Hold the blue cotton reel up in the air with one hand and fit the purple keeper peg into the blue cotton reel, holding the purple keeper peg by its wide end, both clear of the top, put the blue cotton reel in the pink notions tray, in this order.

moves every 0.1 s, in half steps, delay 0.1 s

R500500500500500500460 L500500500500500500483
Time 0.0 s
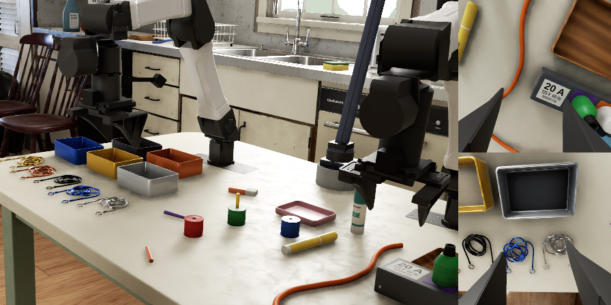C514 R449572540502600502579499439075 L567572451500600501579501439075

R503502498500504500460 L496500505501496502500
R510504493499512498460 L487500512502490503500
R518508487499522498477 L478504524505482504500
R526510478498530497500 L466506535506474505500
R532510473496536495500 L456510545509470508500
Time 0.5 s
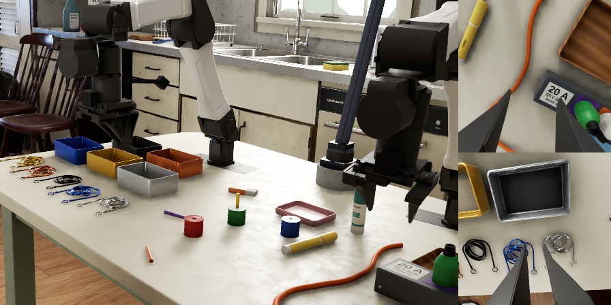C514 R451573539503600501573499432022 L564573453499600503584503446058

R534510469495540494500 L453508550509466508500
R536512471497540492500 L454506549509466508500
R537512470498540494500 L456504551510466507500
R536512468498540494500 L458506551512466509500
R534512469497542492500 L460508550513466508500
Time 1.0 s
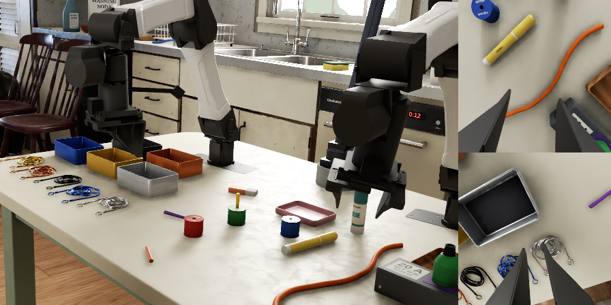C514 R459576532507600498546495412022 L554576464492599511596511473058

R532510469497542492500 L462506549514466505500
R532508469498540494500 L463502548515466504500
R530504467498540494500 L464502549515466504500
R529504468498542491500 L464502549515466504500
R527506470498542491500 L466502551516466501500
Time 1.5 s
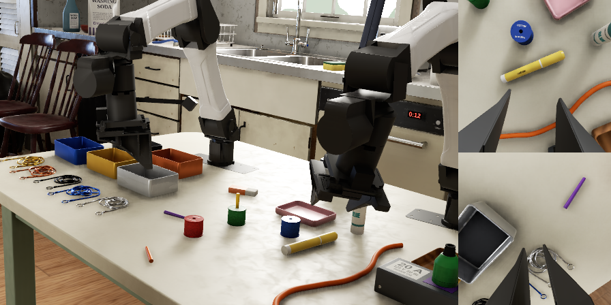C514 R466579524511599494513493401022 L545578475485597519599515503058

R528506471498540491500 L464502549517466500500
R528508471500540490500 L468504547517468500500
R527508470500540490500 L469506546517468500500
R527508470500540490500 L473508548519468498500
R526512471501540492500 L476510548520470497500
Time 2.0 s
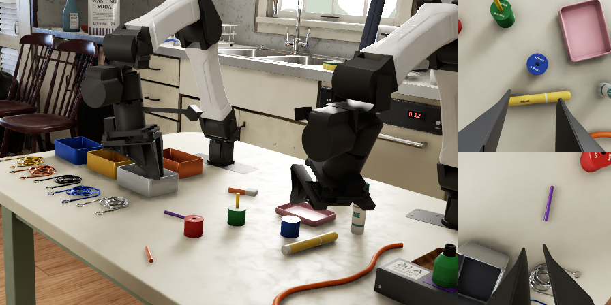C514 R471582517516598491478495403022 L537581486480594528594510533058

R522514473503538490500 L478512544518472497500
R519514476501534492500 L480510540515476496500
R517516480501526492500 L484510532513480498500
R514520489501516494500 L490512523510486500500
R509516496499510496500 L495510516506492501500
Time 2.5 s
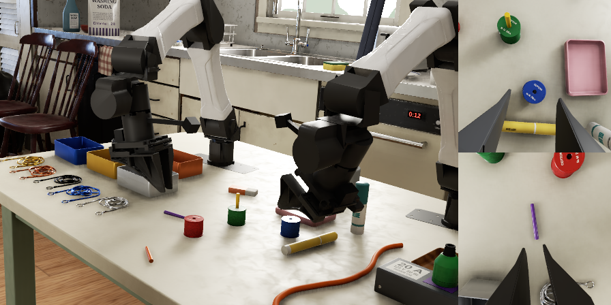C514 R475586512520597488452499413022 L533585494477591536585501552058

R507512500500504497500
hold
hold
R503502498 L498496504
R505512496500502497500 L495508506497500502500
R506524495 L494524509492500503500
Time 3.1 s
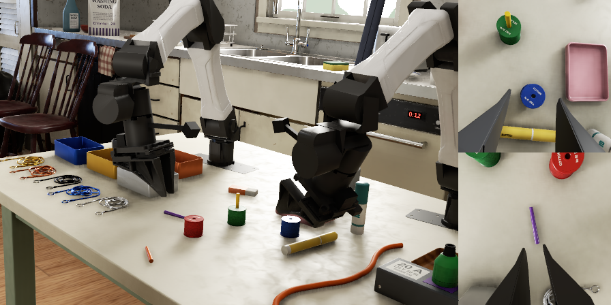C514 R476588512520597488449500414022 L532587495477590536584500554058

R508536497499504496500 L497534510490500503500
R509542498 L499536506490500503500
R509542498 L498532504491502502500
R507538500502502496500 L499526506492502503500
R507528500 L499522506496500501500
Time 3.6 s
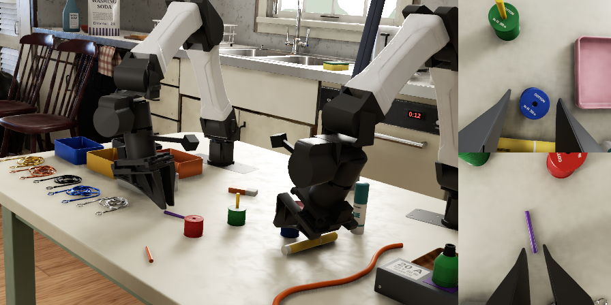C514 R476594510521597486447499415022 L531594497475592530584505553058

R508520501 L504520505
hold
hold
R507510502
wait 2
R508510501 L506512505
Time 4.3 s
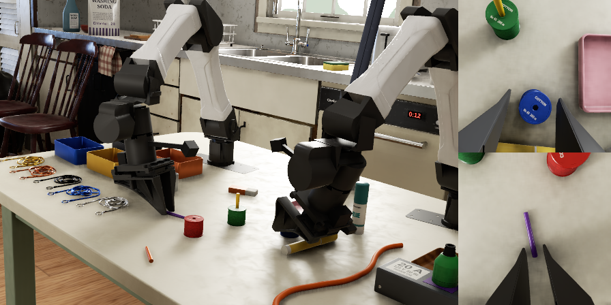C514 R476597510521597486447499415022 L531596497474592529584507554058

R510512503502500496478 L508514507500500497460
L506514505500500497460
L502508503499500498460
L502506503499500498467
hold
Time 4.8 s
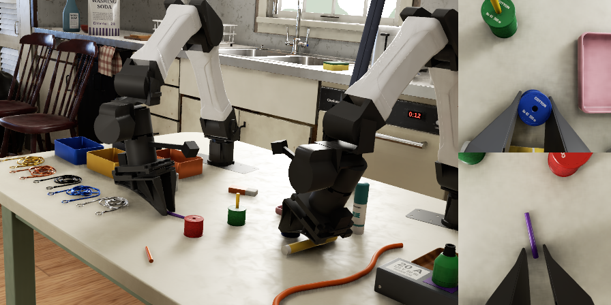C514 R477597511521597486447500415011 L532597498474592529584506554033

hold
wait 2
R510492507500496500500
R515476514500492503500 L502506503
R520458520496484511500 L500496503
R523448518490476517500 L496484501
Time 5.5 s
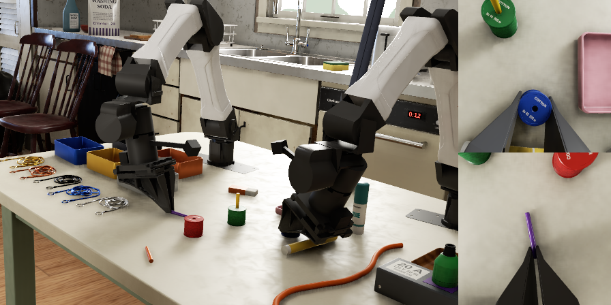C514 R478596512521597487449500414006 L532597498474592529584506554033

R522450513488470521500 L486464501
R522462509488468524500 L472446499498500501500
R520470507488468524500 L463434498500498503500
R522472506489468526500 L459432496502496503500
R520472503489468526500 L458432494505496504500
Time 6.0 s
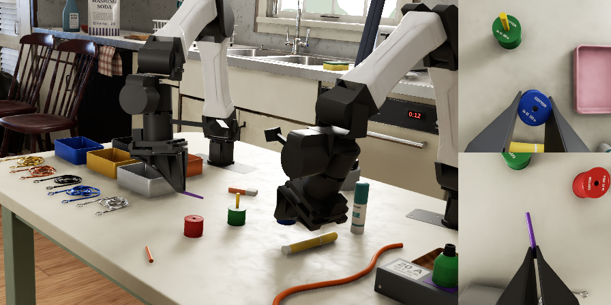C514 R483586514509598482471485405006 L528590498476592530584504554033

R520472500488468524500 L454438495507496502500
R519474498486470525500 L451454494510496503500
R520476497488470527500 L448470494513494500500
R520476497488468527500 L448484494513494500500
R518474494488468527500 L450494493513494500500
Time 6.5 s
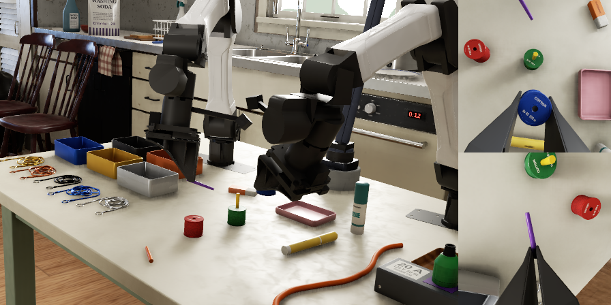C514 R488581514494596474500474403006 L518577495472590533582504558033

R518474494485470526500 L462502499510496500500
R517474492485470526500 L475506506
R518476494486470528500 L486506508
R517474492486470528500
R517472492486470528500
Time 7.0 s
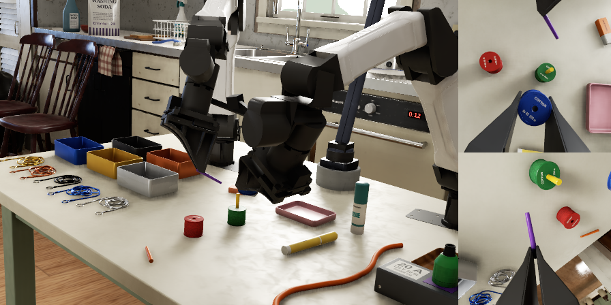C514 R492575512483591461530468410006 L511577494471588537580501560033

R516470491486472528500
R518470491487472530500
R520470493486474531500
R521468492484474529500
R522466489484474529500
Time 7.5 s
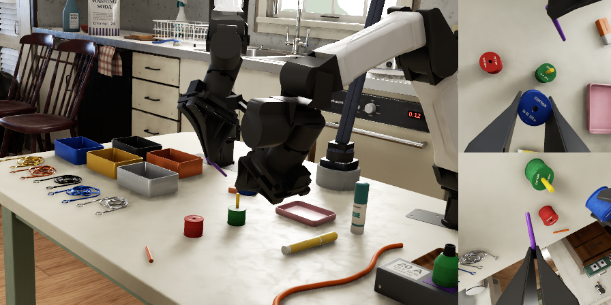C514 R497569510473581447558470424006 L510577494471588537580501560033

R522462486483474530500
R524460485483476530500
R523460488483476530500
R526462488483478530500
R526462488482478533500
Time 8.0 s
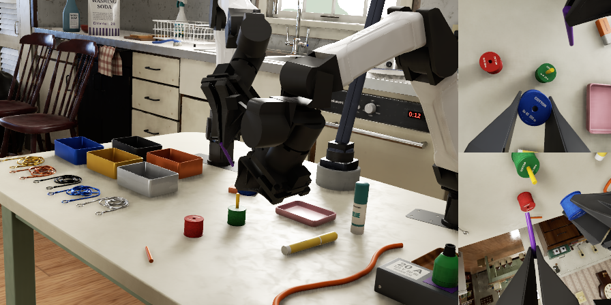C514 R502561506468566432578478442006 L510577494471588537580501560033

R526460485481480532500
R525456484480482533500
R524458479481482532500
R524468472482484529500
R519480466484488525500
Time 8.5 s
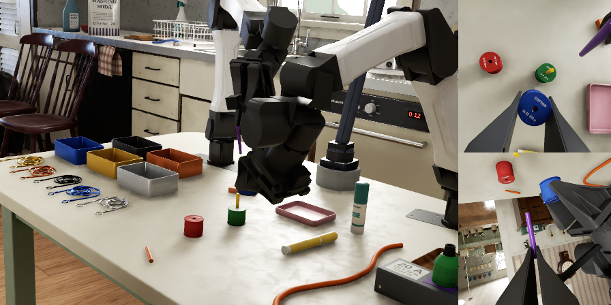C514 R509552502466547418591494459006 L510577494471588537580501560033

R511498464490494517500
R504514469496498511500
R501518482
hold
hold
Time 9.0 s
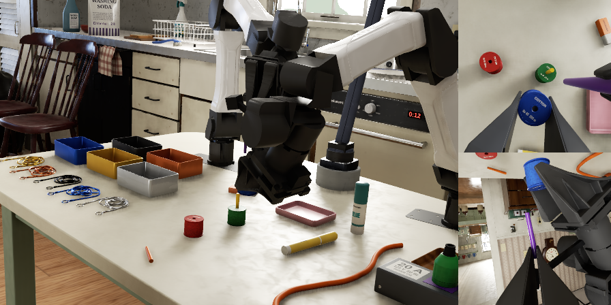C514 R511550495466535413593502464006 L510577494471588537580501560033

R499506498501500502500
hold
R500508497
R501512492500498500500
R502518483
R504522479499496498500
R503524480
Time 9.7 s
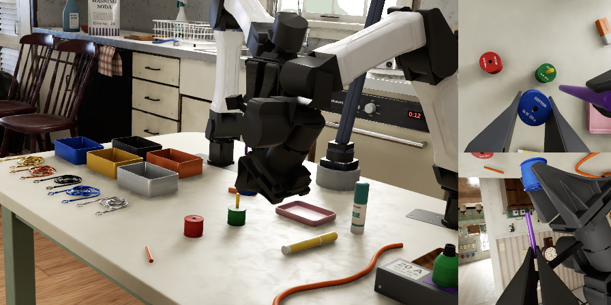C514 R512551494467535412594501465006 L510577494471588537580501560033

R503524480499496498500
R503526480
R501528484
R499528488501498502500
R500524493
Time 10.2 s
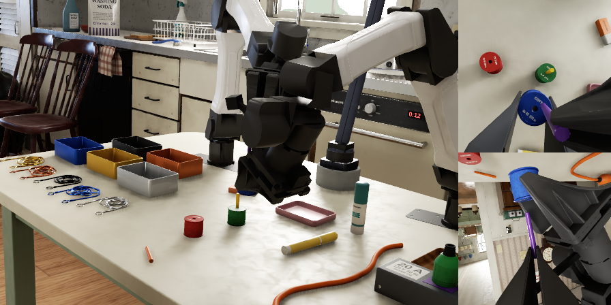C514 R513555489469534411594499467006 L510577494471588537580501560033

R501520494500498500500
R500516497
hold
R499512498
hold
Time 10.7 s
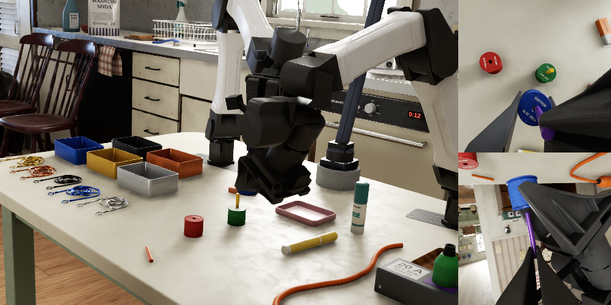C514 R513557488470533411595499468006 L510577494471588537580501560033

hold
R499514496
R499518496
R499520496
R499518498
hold
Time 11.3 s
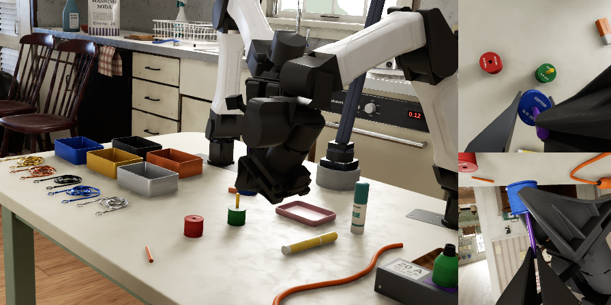C514 R513558488470533411595499467006 L510577494471588537580501560033

hold
hold
R500518500
R498522501
R498524501
R498522501 L495500504
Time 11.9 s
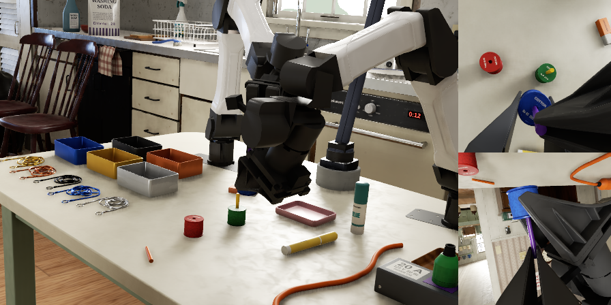C514 R513560488470533411595499467006 L510577494471588537580501560033

R497524502504500499500 L494498505
R496532505508498501500 L492494503504500502500
R495548514514498502500 L489488506505500506500
R494566522521498504500 L486478508504500509500
R492582533528494507500 L482470506505500514500
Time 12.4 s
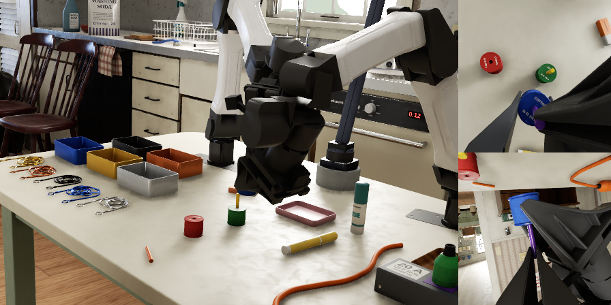C514 R513561488470534411595499468006 L510577494471588537580501560033

R492598543536490508500 L481460504505500516500
R492620556543486508500 L476450508506502521500
R490640567552484509500 L475440506506502525500
R487656582559484508500 L470430507506502528500
R486678601570482510500 L468416511510504533500
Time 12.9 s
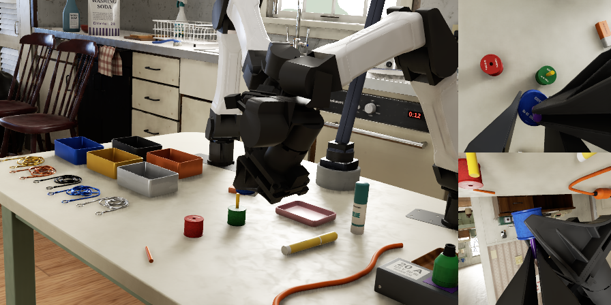C514 R513565489475535410596500473006 L509576494469588537579502561033

R481704624584482512500 L465398514510504537500
R478722641595482514500 L461384514512506543500
R479706626587486512500 L465394514510506540500
R482680603574490512500 L470410513510504533500
R487656582561494512500 L474426512508504527500
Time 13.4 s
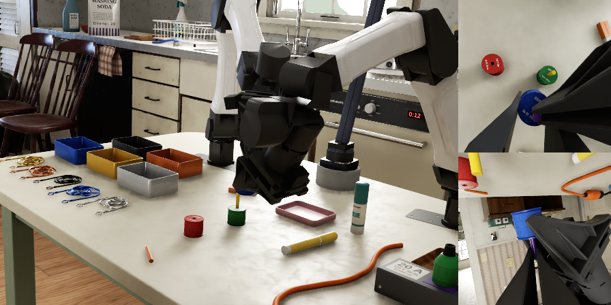C514 R513566489483536408598499482006 L509576494469588537579502561033

R490632563549496508500 L480442510507504522500
R490608550540498507500 L484454509506504518500
R490580537529498506500 L488466511507504512500
R495554524520498503500 L493480508505502506500
R498530511510500500500 L499494506504502502500
R500508503502500499500 L502504503502502499500
R498492497493500498500 L505512506502502496500
R499488496 L506514505
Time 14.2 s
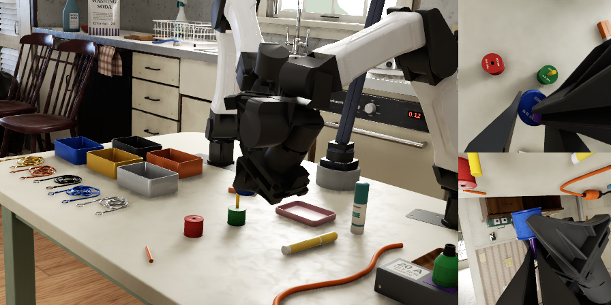C514 R512564488483534407598498481006 L509577494470588537579501561033

R499488496
hold
L505512504502502496500
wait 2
R499500498499502498510 L504506505503502498500
R501510502503500500508 L501500504503502500500
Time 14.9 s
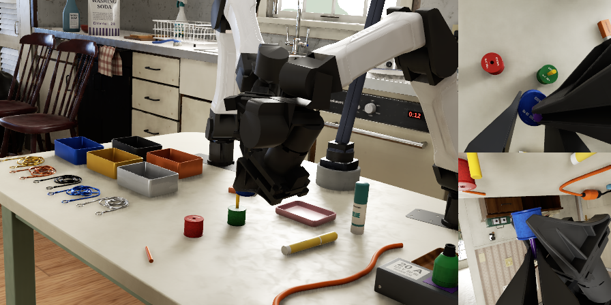C514 R512565489483533407598497482006 L510577494470588537579501561033

R501512504
R500510507
R501506524
R504500545 L501500504
R508490567 L508502507500508500500
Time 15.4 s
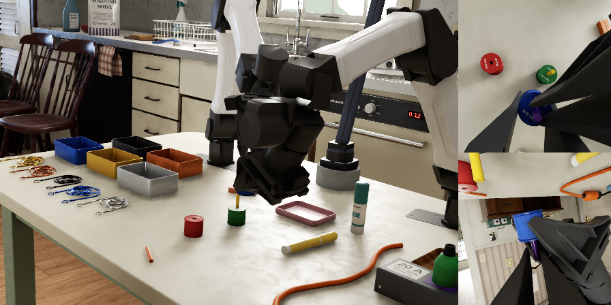C514 R513565490484534407598498482014 L510577494470588537579501561033

R506482578 L516502511500514500500
R494480589 L528504524497524500500
R485484596 L538506537494530499500
R478492594503502500500 L549508548493536500500
R477502582 L556504555493540500500
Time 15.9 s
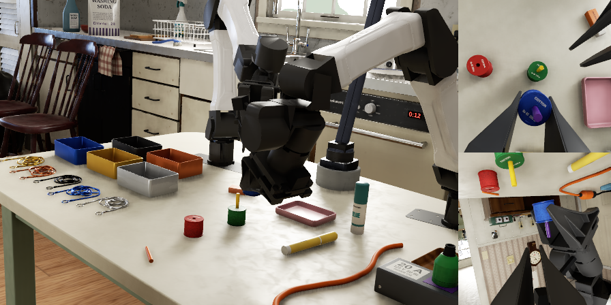C514 R513561508484533407598497482014 L514578498476589539587502550033

R480508563 L558500554492540503500
R485510546 L560502553492540503500
R492508526 L564506552494540502500
L566508551494540502500
R498506507 L566512548494540502500
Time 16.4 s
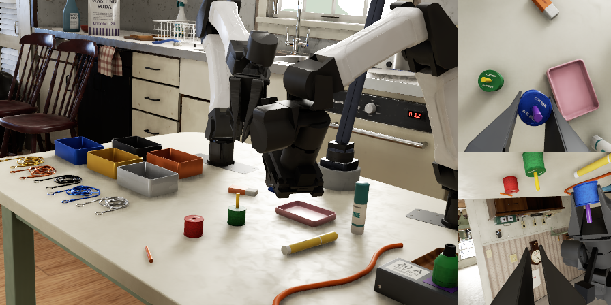C514 R509561521484534407598497482014 L528581511489590541598504519033

L564514542494540502500
L558516537496536501500
L550518530497532502500
L537518520497522502500
L524518512497514502500
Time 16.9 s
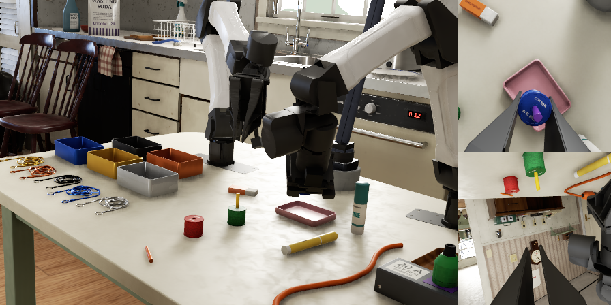C514 R509560521484534407598497482014 L542585520501591541599504489033

L512510506
L505504504
L503498500500504503500
L503498500
hold
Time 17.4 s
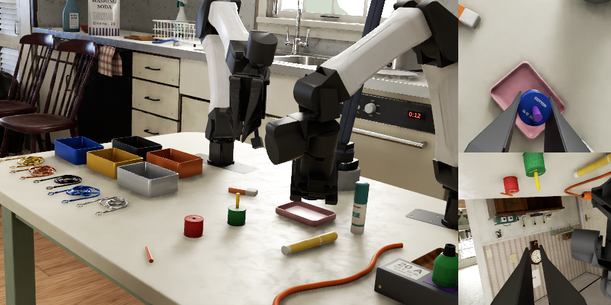C514 R509560521484534407598497482014 L545588522503592540599504483033

L501500502
L500512503498502501500
L498526501
L500536503499502498500
L500542503
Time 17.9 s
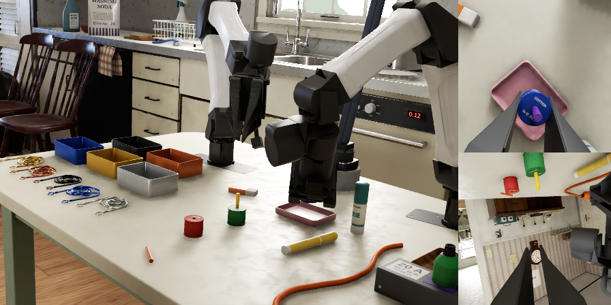C514 R509560521484534407598497482014 L544590522502592539598506482033

L501542502
L501538502
L504528502
L504522502
hold
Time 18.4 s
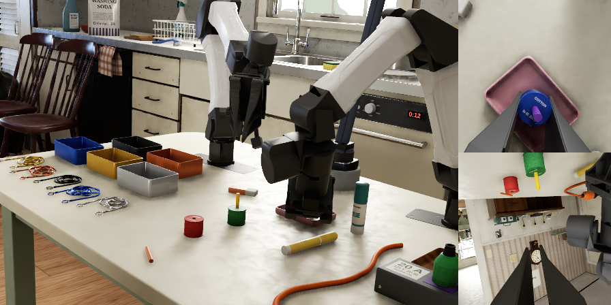C514 R509560521484534407598497482014 L544597522502592540598505482033

hold
L506514501499500496517
hold
hold
L503512500
L503508500
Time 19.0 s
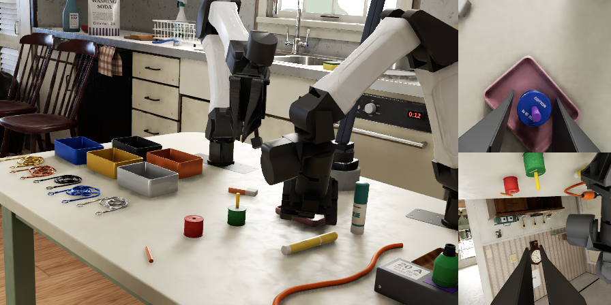C514 R509560521484534407598497482014 L544597522503592540598505482050

L504492502
L504468499
L500432493
L492402486
L489388478
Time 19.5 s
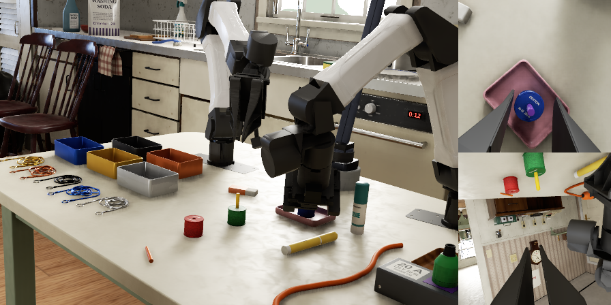C514 R509560521484534407598497482014 L545590522506591540598502482050

L492394473
L496430478
L500466490
hold
hold
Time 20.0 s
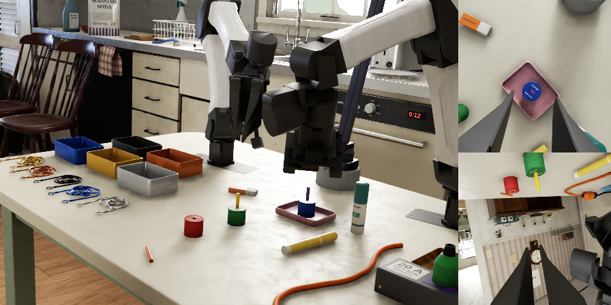C514 R509560521484534407598497482014 L544574518505591540598502482050

L498492494
hold
hold
hold
hold
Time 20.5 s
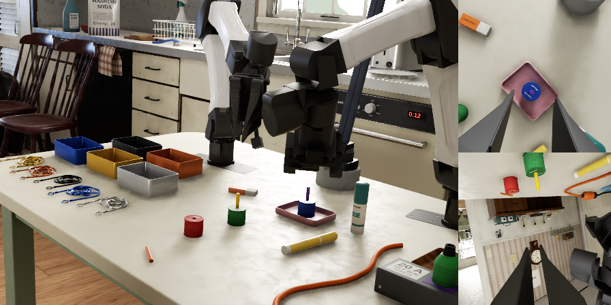C514 R509560521484534407598497482014 L544574518505591540598502482050

hold
hold
hold
hold
hold
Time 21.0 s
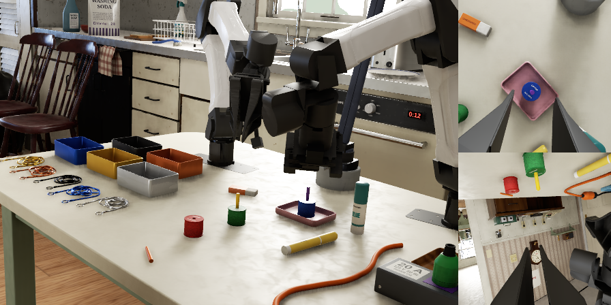C514 R509560521484534407598497482014 L544574518505591540598502482050

done
